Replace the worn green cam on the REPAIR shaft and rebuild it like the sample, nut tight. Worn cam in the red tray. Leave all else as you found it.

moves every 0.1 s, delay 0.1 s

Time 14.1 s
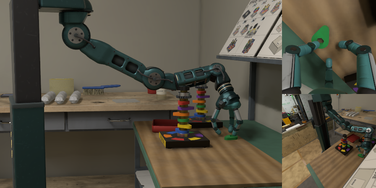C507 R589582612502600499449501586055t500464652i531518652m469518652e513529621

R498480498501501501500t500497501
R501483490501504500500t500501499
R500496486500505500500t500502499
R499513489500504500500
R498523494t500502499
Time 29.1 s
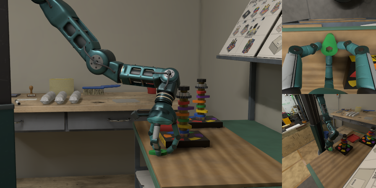C507 R519584551500600500544500590040t500471652i528516652m480512652e463511585

Rt500499500i501501500m499501500
Rt500499500i501501500m499501500
Rt500496500i503502500m495503500
Rt500495500i504502500m492505500
Rt500497500
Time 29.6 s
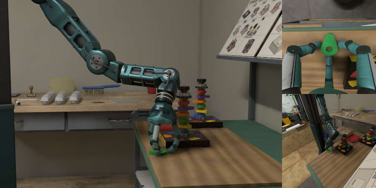C507 R519584551500600500544500590048t500466652i531518652m476514652e463511586

Ri500500501
Ri498499500m497501500
hold
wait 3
R496499500
hold
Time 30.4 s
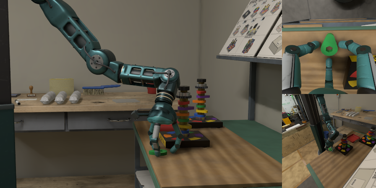C507 R519584551500600500544500590055t500464652i531518652m469518652e463511586

hold
hold
R496486501500504500500t500501500i498499500m501499500
R494471504500508499500t500506499i492495498m507496499
R494464507500514497500t500502499i497498499m503498499
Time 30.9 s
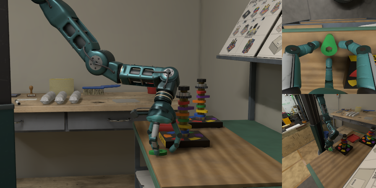C507 R518581552500600500546500589054t500464652i531518652m469518652e462512586

R498462508499519495500t500499500i501501500m499501500
R513460502496517487500m497502501
R530458494493513480500i503502501
R537456491492512476500
R538454492493513474500
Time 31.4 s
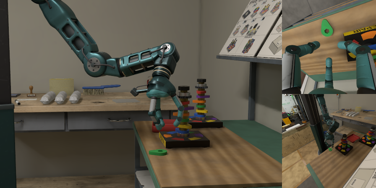C507 R524560553519598492568493573052t500465652i529517652m470517652e461513588

R538453496497515472500
R538453502502518470500
R538457510509521468500
R539461518517522466500
R534468526525523469500
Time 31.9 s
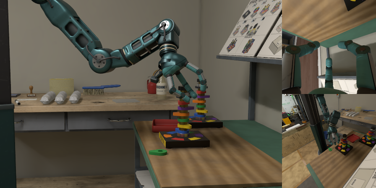C507 R548534552561576476575455549052t500465652i530517652m470517652e465510588

R528474532532523474500
R521480537538523480500
R514485541542522485500
R507487545544520492500
R500489548545519498500
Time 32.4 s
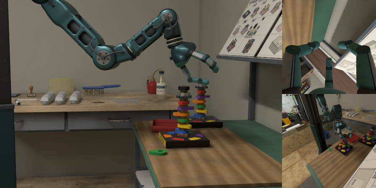C507 R563520571581555482551417477053t500465652i530517652m470517652e468507588

R492489550545517505500
R485489551545515511500
R478486552544512518500
R471484550541511523500
R465481543535512528500
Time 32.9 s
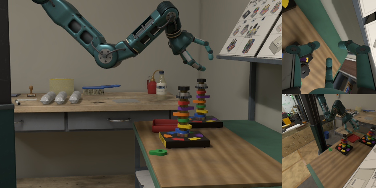C507 R559513599571570509538472412053t500465652i530517652m470517652e470506589

R463481533528514532500
R470487514516521533500
R479496496505529531500
R486507482498536528500
R489515473494540526500
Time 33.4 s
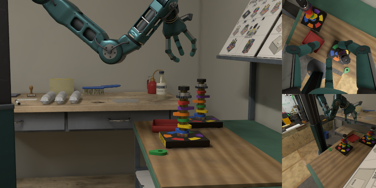C507 R542506612533592523500524403053t500465652i530517652m470517652e474502590

R488520469493541523500
R487523470493542520500
R495522475496543513500
R504521479498543506500
R508522480499541502500
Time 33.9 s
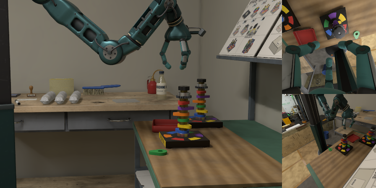C507 R537516597501600501426502433053t500465652i530517652m470517652e473503591

R508523480499538500500
R504518484499528499500
R501512490500516499500
R499506496500507499500
hold
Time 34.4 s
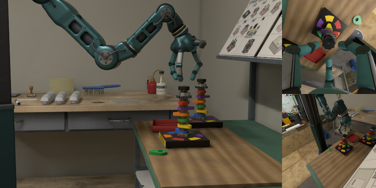C507 R541526588500600501401500485053t500465652i530517652m470517652e469508593

R499500500
hold
R499502499
R499510499
R500518499t500502500i499499500m501499500
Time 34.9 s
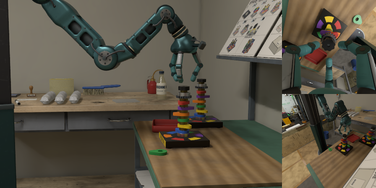C507 R541527588500600500401500487053t500465652i530517652m470517652e469508593

R500520500t500504499i494497498m506497498
R499516500t500501500i499499500m501499500
R498509500t500505499i494496498m506496498
R498503499t500499501i502501501m498501501
hold
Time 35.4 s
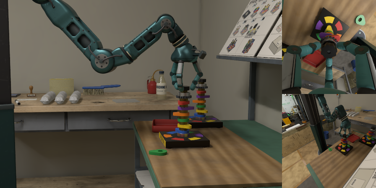C507 R541535588500600500401500487043t500469652i525515651m475515651e466511593

hold
Rt500502500i499499500m501499500
Rt500505500i496498500m504498500
Rt500505500
Rt500505500i496498500m504498500
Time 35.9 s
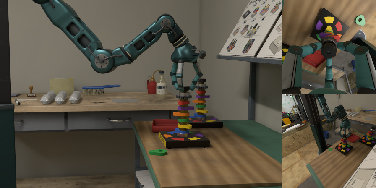C507 R541535588500600500401500487043t500470652i526515652m474515652e466511593

Rt500500499i496498500m504498500
Rt500501500i500500501m500500501
Rt500514495i484491493m516491493
Rt500528487i469482480m531482480
R499501500500498500500t500536479i460477468m540477468
R498500500500485500500
R498500500500471500500t500534480i461477470m538478470
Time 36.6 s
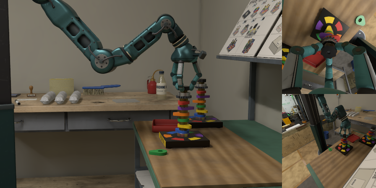C507 R541535588500600500401500486035t500474652i522513652m478513651e466511593

R498500499500463500500t500533481
R498499499500459500500
R498499499500459500500
R498499499501464500500
R498499499501478500500
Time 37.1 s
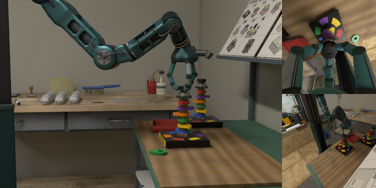C507 R541535588500600499431499428034t500475651i522513651m478513651e469506588

hold
hold
hold
hold
hold
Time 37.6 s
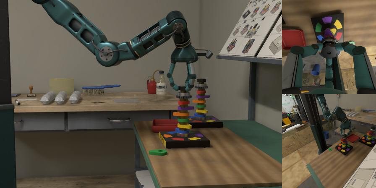C507 R541535588500600500446500416034t500475651i522513651m478513651e471504587

R498499499
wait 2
Rt500518492i478487488m522487488
R498498499t500499500i499500500m501500500
Ri501500500m499500500
Rt500499500i501501500m499500500
Rt500499500i501501500m499500500
Rt500498499i501501499m499501499
Rt500491500i507504500m492505500
Rt500485500i512507500m487507500
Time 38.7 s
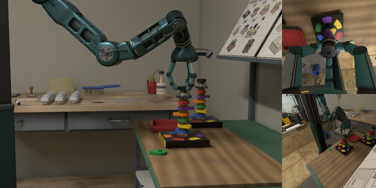C507 R541534588500600500446500416041t500471652i525514652m475514652e471504586

Rt500487501i513507501m487507501
hold
hold
hold
R497500499500505500500
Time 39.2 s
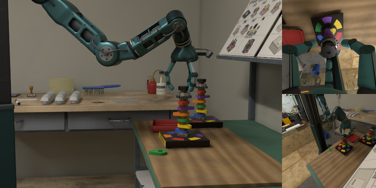C507 R541534588500600500446500416071t500456652i538522652m462522653e471504586

R497499499500514500500
R496499498500521500500
R495499498500523500500
R495499498500523499500
R495500499500523499500
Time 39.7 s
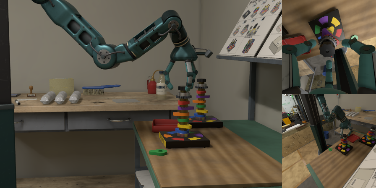C507 R540534587500600500425500434072t500456652i538522652m462522653e469507588

R487500501500518500500
R472500505
R465501500
R466501487
R478501473t500507499
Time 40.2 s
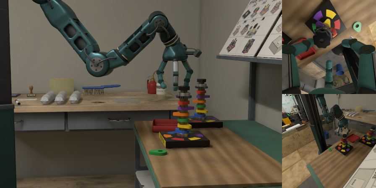C507 R531534589501600500411501454076t500450653i538522652m461522653e460515591

R497501464t500509499
R517501466499503500500t500506500
R532501482
R530502505t500496501
R517501527t500495501
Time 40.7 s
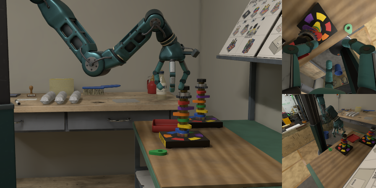C507 R531533576500600501411500455068t500461652i538522652m461522653e462512585

R497499533t500494501
R477499532t500495500
R467500514
R467500491t500507499
R481500472t500508499
